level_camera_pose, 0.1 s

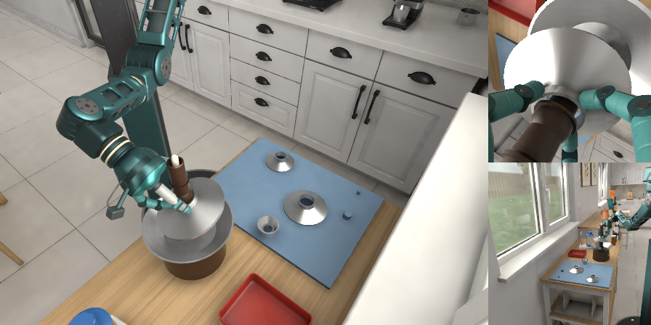R -144 526 413, 46 89 9, -60 24 76, 47, tips 0 -38 152, 17 10 147, -33 19 152. Base. Camera 750, 0 71 71, 100 0 0
R464631353546589509440524576047t500500500i500500500m500500500 B500500500

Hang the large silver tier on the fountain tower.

R463634353546589508440524576032t499525491i493496497m527476487
